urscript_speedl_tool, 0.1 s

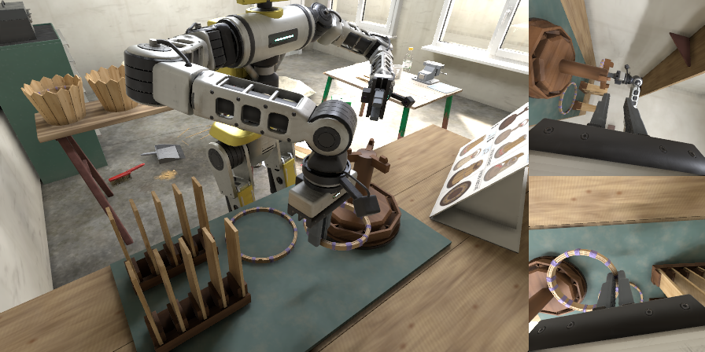R 87 403 371, 0 100 0, -73 0 -69, 7. L 278 335 731, -35 0 -94, 0 -100 0, 26. Base. Camera 568, -1 59 81, 100 1 0

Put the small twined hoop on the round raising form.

speedl(in_tool([-0.027, -0.074, -0.192, 0.00, 0.04, -0.26]), a=5) # right
rq_move(255) # right
speedl(in_tool([0.000, 0.000, 0.000, 0.00, 0.00, 0.00]), a=5) # left
rq_move(195) # left
set_base([0.000, 0.000, 0.00])
